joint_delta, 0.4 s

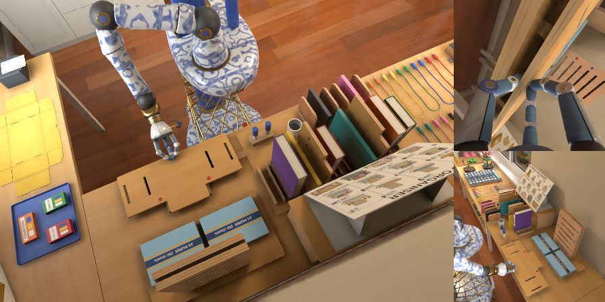R joints 109 68 31 125 -86 -33 -12, 353 -306 31, 88 1 -47, 47 1 88, 9, tips 0 -20 147, 6 7 142, -5 7 141. Torso joints 518. Base. Camera 929 -209 1129, -42 9 -90, 39 92 -9

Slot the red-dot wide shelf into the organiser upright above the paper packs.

R534482466510427475537491t500522489i487489490m513489491 B500500500
